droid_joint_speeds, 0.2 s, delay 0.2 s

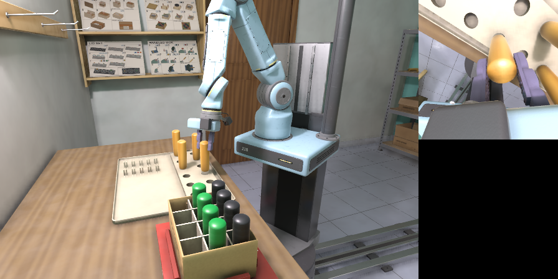R joints 27 25 24 140 -45 9 19, 422 -23 119, 21 7 -98, 26 -97 -1, 30. Torso joints 515. Camera 996 536 427, -68 -66 -33, -69 72 -2

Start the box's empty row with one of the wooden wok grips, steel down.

[0.36, -0.27, 0.60, -0.38, 0.72, 0.75, -0.89, 0.66, 0.001]
